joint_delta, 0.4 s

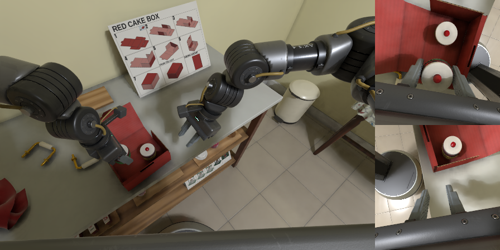R joints 91 22 -99 116 -54 1 58, 423 -12 101, -9 45 -89, 82 54 19, 34. L joints 101 35 -112 142 -65 -16 141, 381 186 91, 14 -17 -97, -79 -62 -1, 55. Torso joints 742. Base. Camera 124 -4 588, 59 -2 -81, -4 -100 0

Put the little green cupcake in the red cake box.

R499501500499501500498500 L487492498502502485508496 B500500500
